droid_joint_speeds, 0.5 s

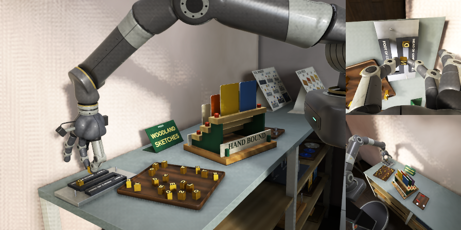R joints -19 66 -33 66 17 59 -3, 791 -9 961, 12 -8 -99, 87 -48 15, 14, tips 0 -19 176, 30 97 175, 0 18 178, -30 97 176. Torso joints 900. Base. Camera 293 763 1297, 27 -94 -21, -96 -26 -5

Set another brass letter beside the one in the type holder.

[0.04, 0.09, 0.05, -0.15, -0.02, -0.02, -0.10, 1.00, 0.000, 0.000, 0.000, 0.000, -0.005, 0.002, 0.000, 0.000, 0.000, 0.000, -0.006, 0.002, 0.000, 0.000, 0.000, 0.000]
